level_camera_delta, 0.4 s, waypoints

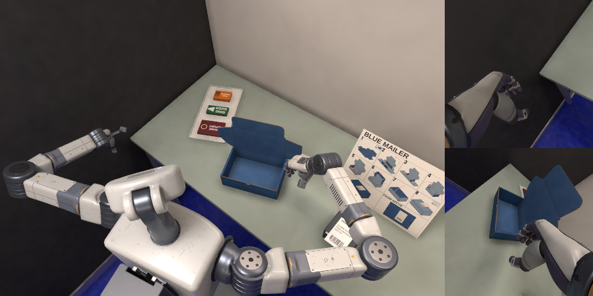R 140 1186 679, 1 100 0, -68 1 73, 41, tips 15 19 125, 21 75 126, 4 75 125, -13 76 122, -28 78 109. L -654 1231 928, -1 100 1, 42 1 -91, 42, tips 15 -18 124, 21 -75 125, 4 -75 125, -12 -75 121, -27 -78 109. Base. Camera 1352, -10 81 58, 99 12 0

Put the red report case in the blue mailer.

R500500500501499501499t500500500i499500500m500500499r501498500l500500500 L500500500500500500499t500500500i500500500m500501500r500500500l500500500 B503512439
